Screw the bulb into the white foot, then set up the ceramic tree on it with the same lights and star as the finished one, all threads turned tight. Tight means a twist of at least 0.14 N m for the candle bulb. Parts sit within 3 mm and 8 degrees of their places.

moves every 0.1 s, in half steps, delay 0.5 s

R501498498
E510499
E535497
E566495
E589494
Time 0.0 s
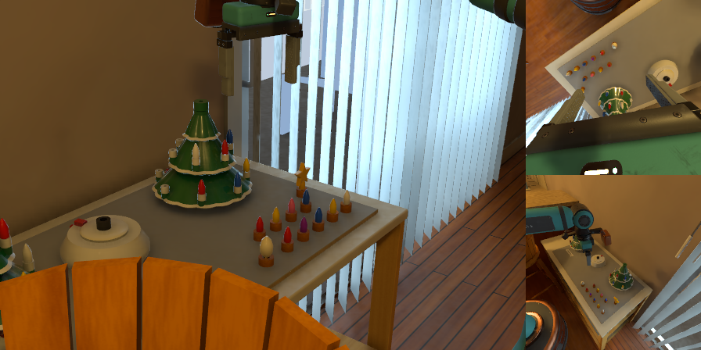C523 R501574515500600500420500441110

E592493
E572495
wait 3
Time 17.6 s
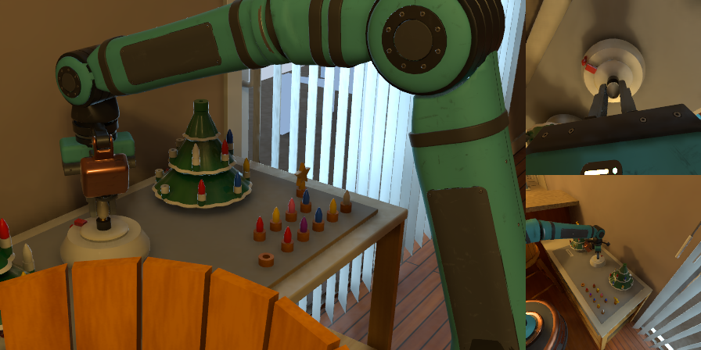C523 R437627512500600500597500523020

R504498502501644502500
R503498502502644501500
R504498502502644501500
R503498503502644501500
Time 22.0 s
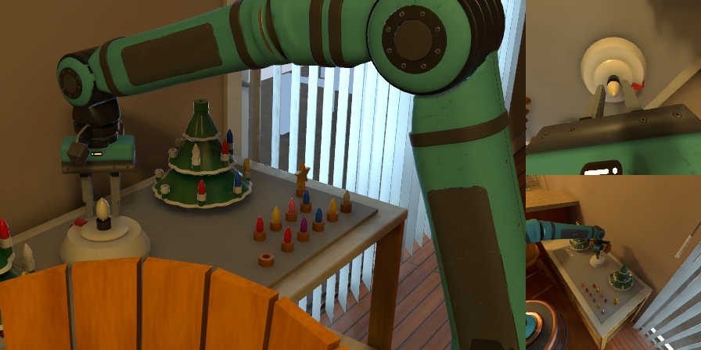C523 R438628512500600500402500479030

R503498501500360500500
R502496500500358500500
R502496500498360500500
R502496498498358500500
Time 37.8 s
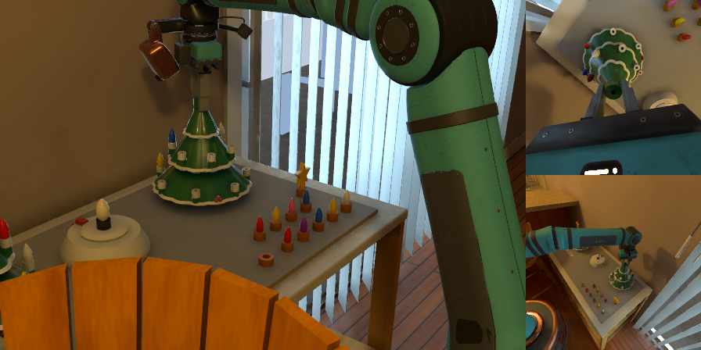C523 R474601572500600500541500409028

R501484498
R502468496
R509452486500496500500
R520446472500490500476
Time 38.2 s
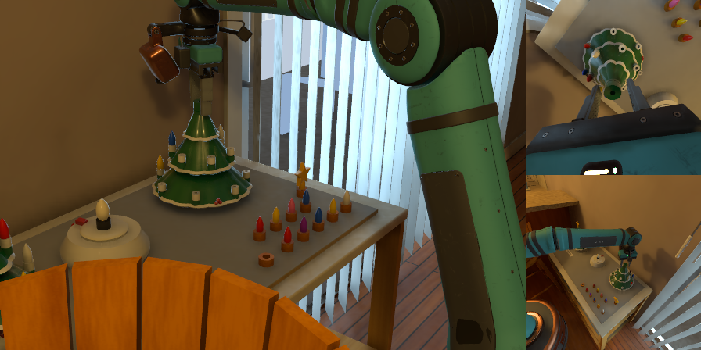C523 R474602572500600500542500409046

R540464442500480500500
R560492418500472500500
R571522399500464500500
R575538395500462500500
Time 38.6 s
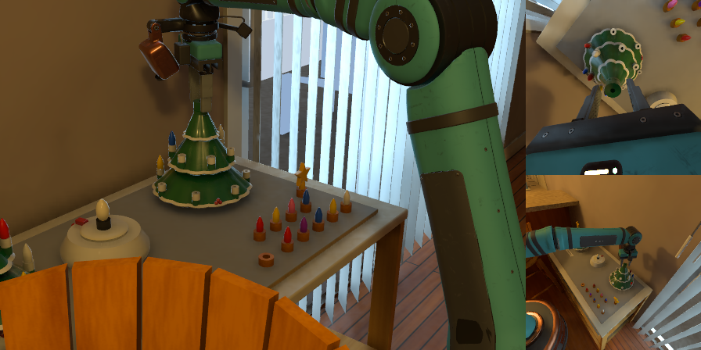C523 R474599572500600500542500409046

R573546395500462500500
R573550398500462500500
R573548397500462500500
R574550397500462500500
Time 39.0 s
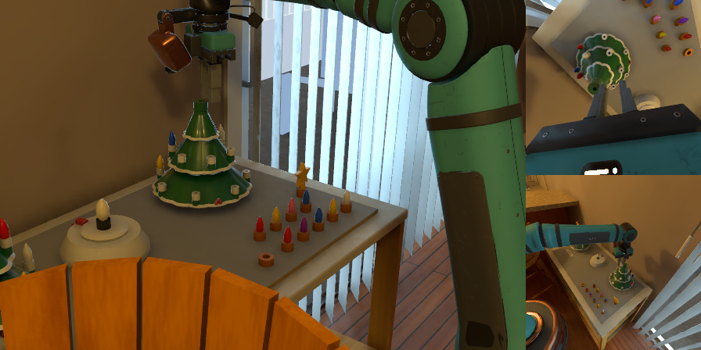C523 R480595562500600500552500415022

R573550397499464499500
R572556399499464498500
R567564403499466498500
R561576412500468500500
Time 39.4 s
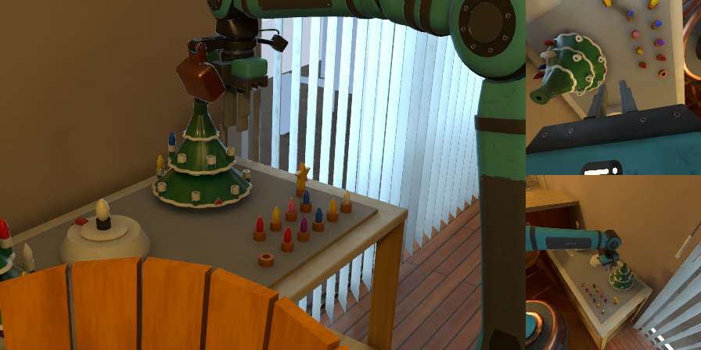C523 R493603545500600501570501429022

R551588426500474500500
R538594445498482501500
R522582469498490501500
R510560484
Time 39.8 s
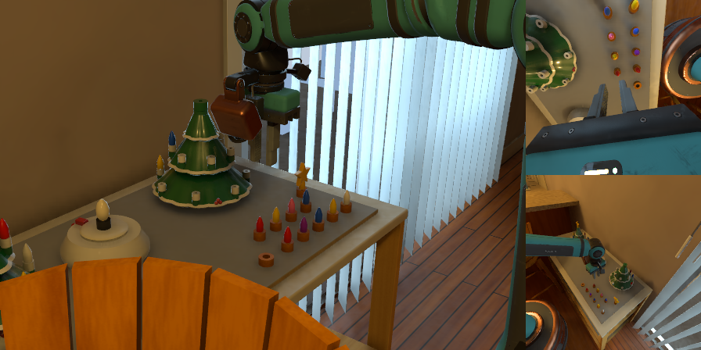C523 R505612528500600501584500446022

R504532494500498500500
hold
hold
hold
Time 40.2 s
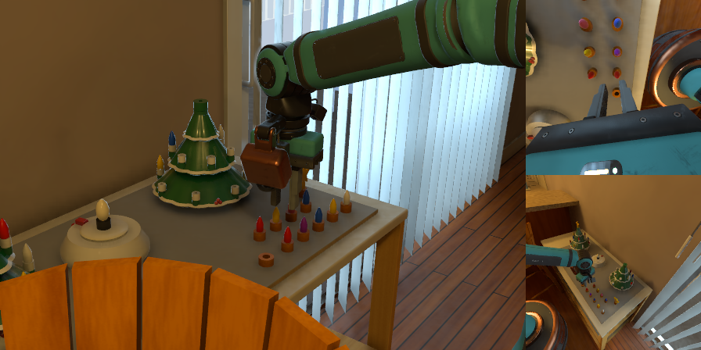C523 R513627516500600500591500458022

hold
R502506499
R502516499
R502528499
